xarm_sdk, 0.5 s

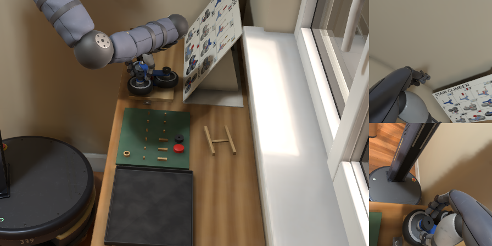R 401 -194 839, 0 0 -100, -70 71 0, 35, tips 15 22 124, 24 72 125, 7 71 125, -10 40 66, -21 39 60. L 610 -23 1313, 0 0 -100, -100 0 0, 96, tips 15 12 123, 21 -106 124, 4 -106 125, -13 -107 122, -28 -104 102. Camera 111 -1605 1815, 24 74 -63, 97 -24 8
right.set_servo_cartesian([400.8, -194.3, 839.4, -179.9, 0.0, -135.4])
right.set_gripper_position(307)
right.move_thumb(14.7, 21.8, 124.2)
right.move_index(23.7, 71.7, 125.2)
right.move_middle(6.6, 71.4, 125.2)
right.move_ring(-9.8, 39.9, 66.0)
right.move_little(-21.3, 39.3, 59.6)
left.set_servo_cartesian([609.6, -23.4, 1313.0, 180.0, 0.1, -90.0])
left.set_gripper_position(850)
left.move_thumb(15.0, 12.0, 123.1)
left.move_index(21.1, -105.7, 124.2)
left.move_middle(4.0, -106.2, 125.3)
left.move_ring(-12.5, -106.9, 121.5)
left.move_little(-28.1, -104.4, 102.2)

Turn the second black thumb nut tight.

right.set_servo_cartesian([401.8, -193.3, 838.7, -179.9, -0.1, -96.4])
right.set_gripper_position(206)
right.move_thumb(14.7, 28.1, 124.2)
right.move_index(23.7, 65.8, 125.2)
right.move_middle(6.6, 64.0, 125.3)
right.move_ring(-9.8, 40.0, 66.2)
right.move_little(-21.0, 39.3, 59.0)
left.set_servo_cartesian([610.3, -23.0, 1312.6, 179.9, 0.0, -90.0])
